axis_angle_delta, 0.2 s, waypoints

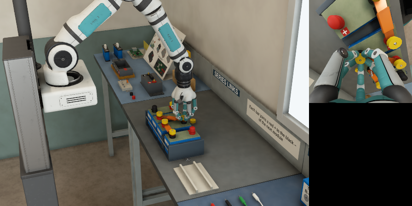R 557 -3 970, 0 0 -100, -10 100 0, 21, tips 0 -19 146, 17 -6 146, 11 14 146, -10 16 146, -18 -5 146. Base. Camera -42 -1555 1858, 26 86 -44, 95 -30 -3

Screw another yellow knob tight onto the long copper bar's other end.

position: 0.0 0.0 0.1; rotation: 0.00 0.00 -1.00 49.5; gripper: 0.7; thumb: 0.0 1.2 -0.7; index: -1.7 0.7 -1.0; middle: -1.0 -1.4 -1.0; ring: 1.0 -1.6 -1.1; little: 1.7 0.4 -1.0
base: 0.0 0.0 0.0
